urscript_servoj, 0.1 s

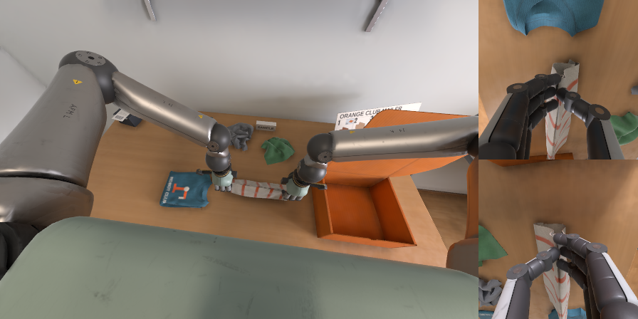R joints 91 38 -118 126 -66 -22 -6, 397 -166 933, 11 0 -99, -99 -1 -11, 0, tips 0 -6 143, 23 2 144, 0 9 147, -23 3 145. L joints 94 24 -121 122 -63 -18 5, 400 104 932, 11 0 -99, 99 1 11, 0, tips 0 6 143, 23 -5 145, 0 -10 147, -23 -5 145. Torso joints 852. Base. Head 7 57. Camera 125 8 1565, 53 7 -84, 13 -99 0
servoj([1.5862, 0.6550, -2.0629, 2.1936, -1.1487, -0.3768, -0.1022]) # right
rq_move(255) # right
set_thumb([0.000, -0.006, 0.143]) # right
set_index([0.023, 0.002, 0.144]) # right
set_middle([0.000, 0.009, 0.147]) # right
set_ring([-0.023, 0.003, 0.145]) # right
servoj([1.6428, 0.4150, -2.1143, 2.1279, -1.1007, -0.3204, 0.0818]) # left
rq_move(255) # left
set_thumb([0.000, 0.006, 0.143]) # left
set_index([0.023, -0.005, 0.145]) # left
set_middle([0.000, -0.010, 0.147]) # left
set_ring([-0.023, -0.005, 0.145]) # left
set_torso([0.852])
set_base([0.000, 0.000, 0.0000])
set_head([0.1288, 0.9991])

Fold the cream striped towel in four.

servoj([1.5419, 0.6365, -2.1222, 2.2343, -1.1101, -0.5139, -0.0608]) # right
rq_move(254) # right
set_thumb([0.000, -0.001, 0.141]) # right
set_middle([0.000, 0.002, 0.144]) # right
set_ring([-0.023, 0.002, 0.144]) # right
servoj([1.5935, 0.3772, -2.1586, 2.1637, -1.0926, -0.4478, 0.1492]) # left
rq_move(254) # left
set_thumb([0.000, 0.002, 0.141]) # left
set_middle([0.000, -0.004, 0.144]) # left
set_ring([-0.023, -0.005, 0.144]) # left
set_torso([0.850])
set_base([0.000, 0.000, -0.0004])
set_head([0.1300, 0.9983])
